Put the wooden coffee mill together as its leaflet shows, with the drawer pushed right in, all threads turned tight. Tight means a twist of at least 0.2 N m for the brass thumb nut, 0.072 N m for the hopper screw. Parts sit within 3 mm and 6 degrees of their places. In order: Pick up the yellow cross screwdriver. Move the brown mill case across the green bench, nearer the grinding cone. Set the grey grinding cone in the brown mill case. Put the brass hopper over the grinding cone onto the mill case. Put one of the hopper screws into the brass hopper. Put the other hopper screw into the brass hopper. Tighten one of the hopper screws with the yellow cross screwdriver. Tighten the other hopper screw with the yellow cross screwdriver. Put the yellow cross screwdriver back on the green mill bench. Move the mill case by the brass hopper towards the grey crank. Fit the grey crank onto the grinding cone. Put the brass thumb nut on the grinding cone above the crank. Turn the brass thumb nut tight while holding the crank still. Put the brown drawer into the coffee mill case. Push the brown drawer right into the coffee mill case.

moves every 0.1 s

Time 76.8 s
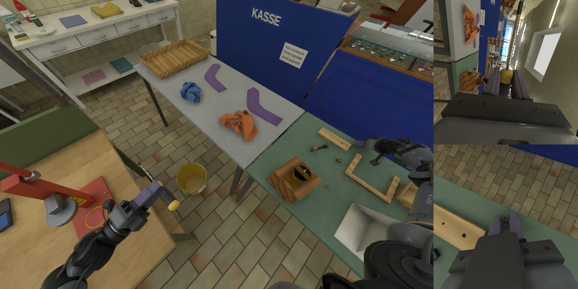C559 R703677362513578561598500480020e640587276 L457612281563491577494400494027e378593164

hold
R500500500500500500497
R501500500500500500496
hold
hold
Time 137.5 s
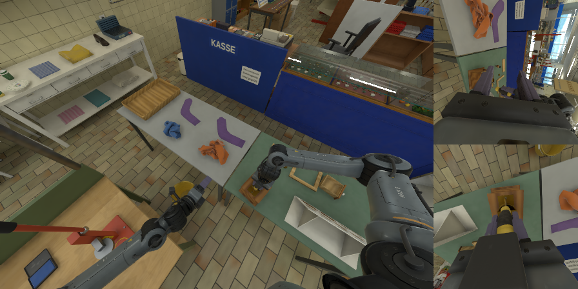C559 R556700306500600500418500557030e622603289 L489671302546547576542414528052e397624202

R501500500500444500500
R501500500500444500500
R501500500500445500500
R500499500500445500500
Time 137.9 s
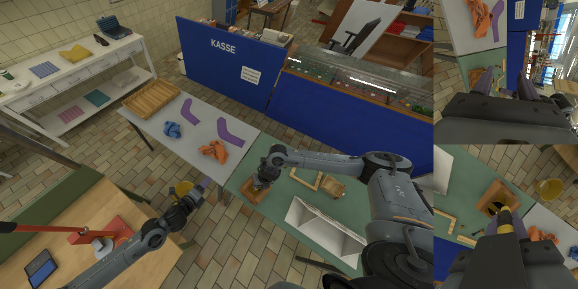C559 R556700306500600500403500475030e622602290 L489671302546547576542414528052e397624202

R500499501500444500500
R501500501500444500500
R501500500500445501500e500493503
R500499500500445501500
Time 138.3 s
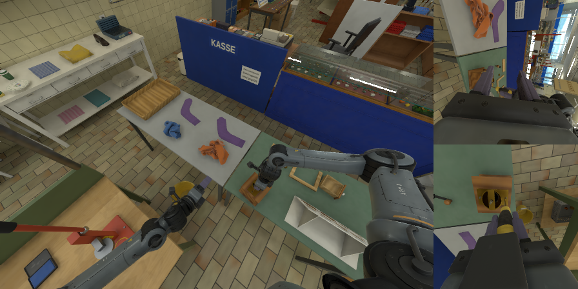C559 R557699306500600500455500410030e622600291 L489671302546547576542414528052e397624202

R500500501500448500500
R500504500500468500500
R500506500500493500500
R500504500500522500500
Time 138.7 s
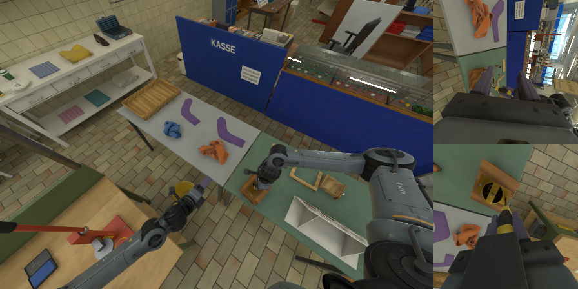C559 R556700306500600500486500401030e622600291 L489671302546547576542414528052e397624202

R500503500500546500500
R500503499500555499500
R500503499500556499500
R500503499500557500500
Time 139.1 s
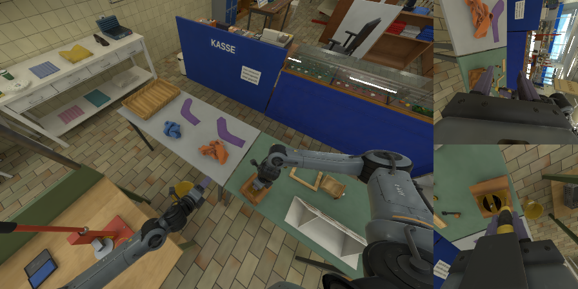C559 R556700306500600500418500442030e622602291 L489671302546547576542414528052e397624202

R500503499500557500500
R500503499500557500500
R500503499500557500500
R500503499500556500500e500502499
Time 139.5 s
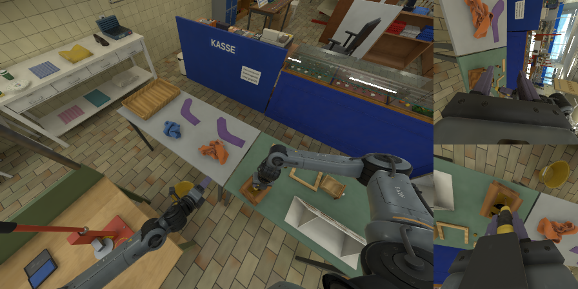C559 R556700306500600500403500524030e622603289 L489671302546547576542414528052e397624202

R500503499500556500500
R500503499500557500500
R500503499500557500500
R500504500500557500500
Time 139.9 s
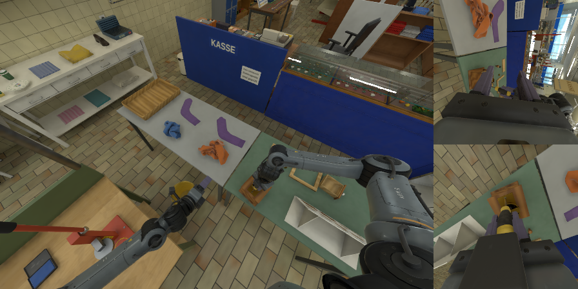C559 R556700306500600500454500589030e622605288 L489671302546547576542414528052e397624202

R500504500500557500500
R500504500500557500500
R500504500500556500500
R500504499500556500500
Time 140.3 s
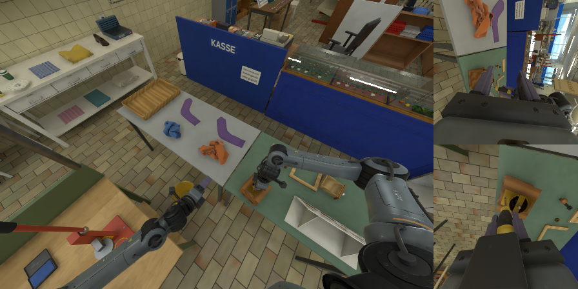C559 R556700306500600500537500593030e622607287 L489671302546547576542414528052e397624202

R500504499500557500500
R500504499500557500500
R501504499500557500500e501502497
R501504499501557500500
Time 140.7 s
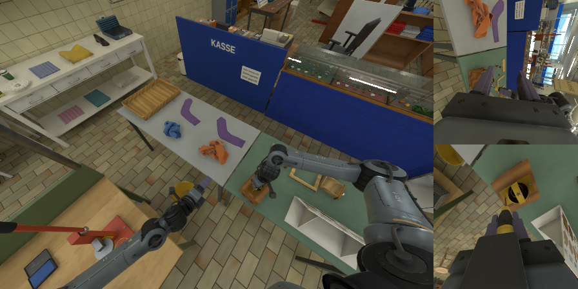C559 R556701306500600500595500533030e622609286 L489671302546547576542414528052e397624202

R501504499500553500500
R500504499500533500500
R500504499500512500500
hold
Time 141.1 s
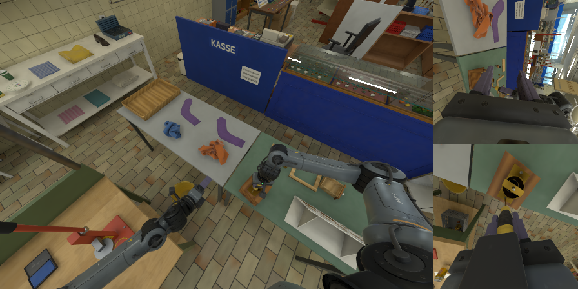C559 R556701306500600499600500493030e622610285 L489672302546547576542414528052e397624202

hold
R500500499
R500497499501497500500
R500497499500477500500
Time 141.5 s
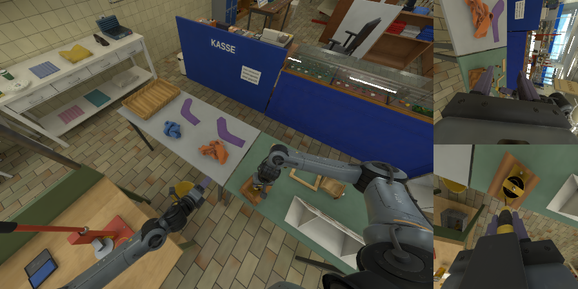C559 R556700306500600500600500500030e623609285 L489671302546547576542414528052e397624202

R500498500499455500500
R499499501500446500500
R499500500500445500500
R500500500500445500500
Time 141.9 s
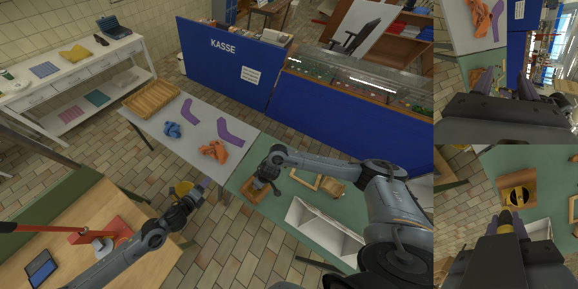C559 R556700306500600500568500573030e622608286 L489671302546547576542414528052e397624202

R500500500500445500500
R500500499500444500500
R500500499500444500500
R500500500500445500500e500493505
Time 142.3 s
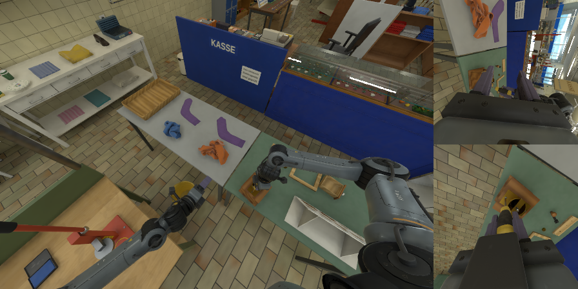C559 R556700306500600500489500599030e622607287 L489671302546547576542414528052e397624202

R500499500500445500500
R501499500500444500500
R500500499500444500500
R500500500500445500500
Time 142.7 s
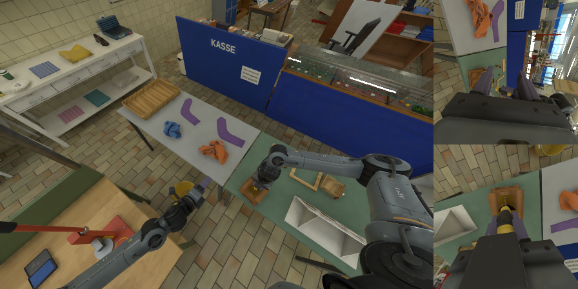C559 R556700306500600500418500557030e622604289 L489671302546547576542414528052e397624202

R500500500500445500500
R501500500500445500500
R501500500500444500500
R501500500500444500500
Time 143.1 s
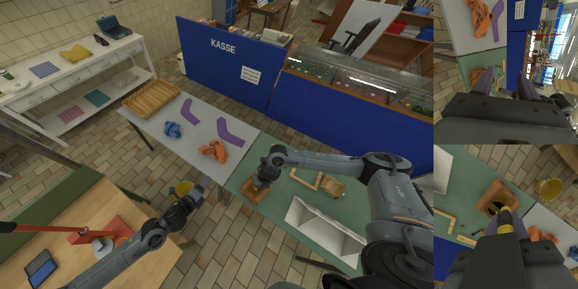C559 R556700306500600500403500475030e622603289 L489671302546547576542414528052e397624202

R500499500500445500500
R500499500500445500500
R500500501500445500500
R501500500499444500500e499494504
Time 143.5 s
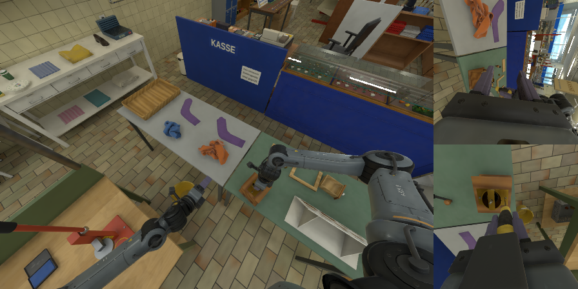C559 R556700306500600500455500411030e622601290 L489671302546547576542414528052e397624202

R500500501500448500500
R500503501500468500500
R500506499
R501505500500499500500
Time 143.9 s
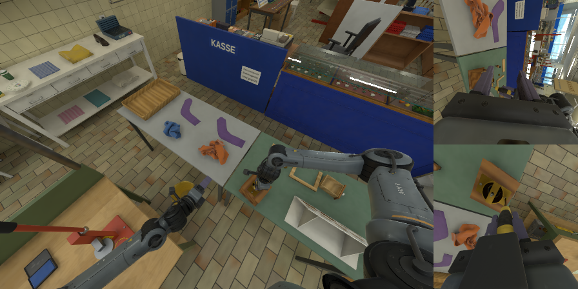C559 R556701306500600500493500400030e621600291 L489671302546547576542414528052e397624202

hold
hold
hold
R500504499500524500500
R500504499500548500500
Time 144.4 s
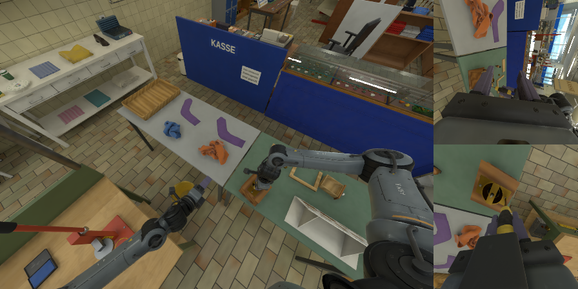C559 R556701306500600499479499402030e622601291 L489671302546547576542414528052e397624202

R500504498501556499500
R500504498501556499500
R500504499500557500500
R501504499500557500500
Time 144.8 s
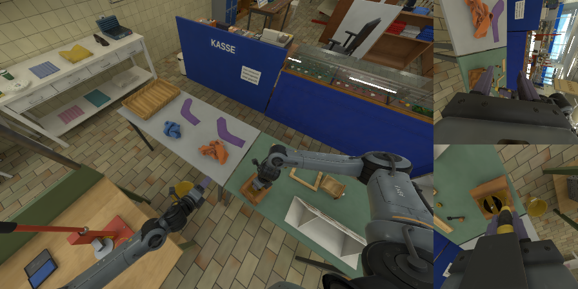C559 R556701306500600500413500451030e622603290 L489671302546547576542414528052e397624202

R500504499500557500500
R500504499500556500500e500502499
R500504499500556500500
R500504499500557500500
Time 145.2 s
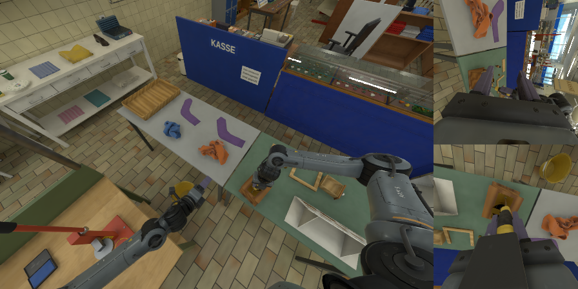C559 R556701306500600500406500534030e622604289 L489671302546547576542414528052e397624202

R500504499500557500500
R500504499500557500500
R499504499500557500500
R499504500500556500500
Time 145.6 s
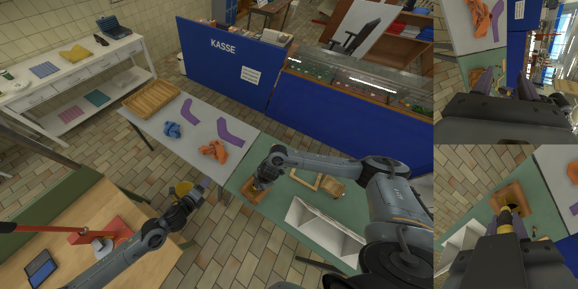C559 R556701306500600500455500589030e622606288 L489671302546547576542414528052e397624202

R500504500500556500500
R500504499500557500500
R500504499500557500500
R500504499500557500500
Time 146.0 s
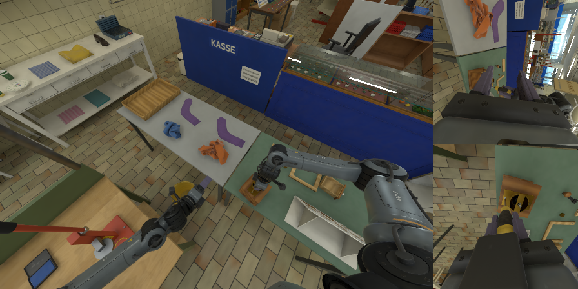C559 R556701306500600500547500588030e622608286 L489671302546547576542414528052e397624202

R501504499500557500500
R501504499500557500500e501503497
R501504499500557500500e500503498
R500504499500553500500
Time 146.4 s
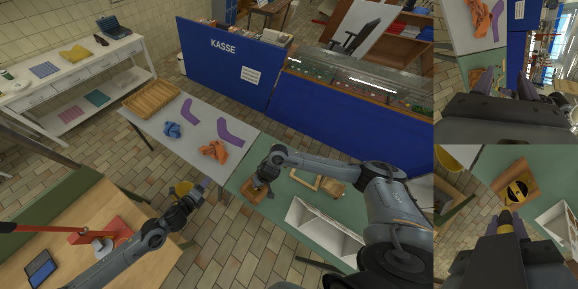C559 R556701306500600499598500522030e622609285 L489671302546547576542414528052e397624202

R500504499501533500500
hold
R500504500500503500500
hold
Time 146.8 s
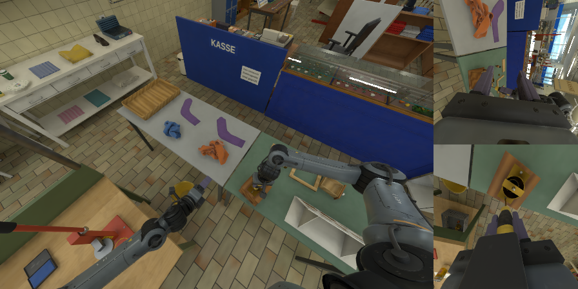C559 R556701306500600500600500494030e622610285 L489671302546547576542414528052e397624202

R500504499
hold
R500501499
R500498499500496500500
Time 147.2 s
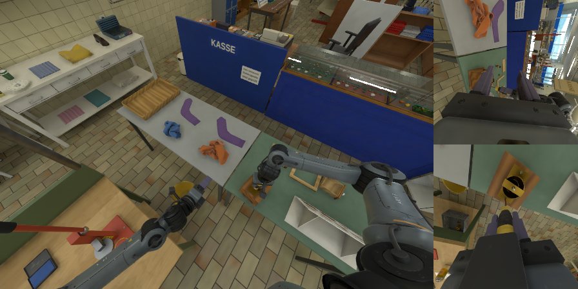C559 R556700306500600500600500494030e622610285 L489671302546547576542414528052e397624202

R500497499500476500500
R500498500500456500500
R499499500500447500500
R499500500500445500500
